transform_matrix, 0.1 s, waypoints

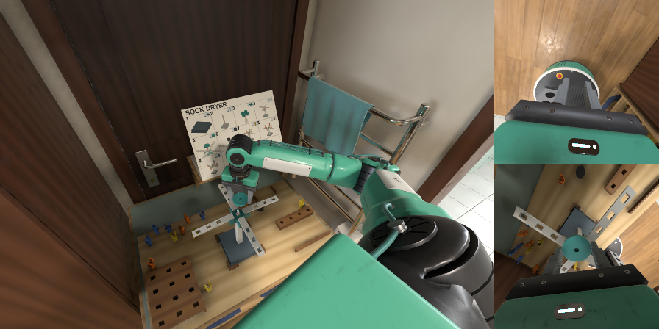R 515 -329 1073, 0 1 -100, -81 -59 -1, 55. L 5 401 704, 0 0 -100, 100 3 0, 30. Base. Head -38 42. Camera 118 -53 1658, 59 -46 -66, -61 -79 0
right matrix: 0.592 -0.806 0.002 0.515 -0.806 -0.592 0.012 -0.329 -0.008 -0.008 -1.000 1.073; gripper: 0.055
left matrix: -0.028 1.000 -0.002 0.005 1.000 0.028 -0.001 0.401 -0.001 -0.002 -1.000 0.704; gripper: 0.030
base: 0.000 0.000 0.000
head: -0.656 0.725

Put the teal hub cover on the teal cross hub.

right matrix: 0.597 -0.802 0.000 0.504 -0.802 -0.597 0.008 -0.316 -0.007 -0.005 -1.000 1.073; gripper: 0.044
left matrix: -0.032 0.999 -0.003 0.005 0.999 0.032 0.002 0.402 0.002 -0.003 -1.000 0.704
base: 0.000 -0.001 0.000
head: -0.641 0.739
